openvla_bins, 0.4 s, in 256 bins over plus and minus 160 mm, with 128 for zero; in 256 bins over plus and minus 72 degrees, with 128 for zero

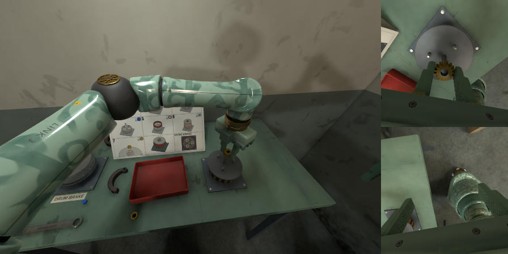R 389 141 221, 1 77 64, 22 62 -75, 110. L 131 86 443, 1 77 64, 60 51 -62, 32. Base. Camera 484, 0 -77 -64

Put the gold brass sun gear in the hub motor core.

128 128 128 128 128 128 255 128 134 133 128 128 128 0 128 128 128
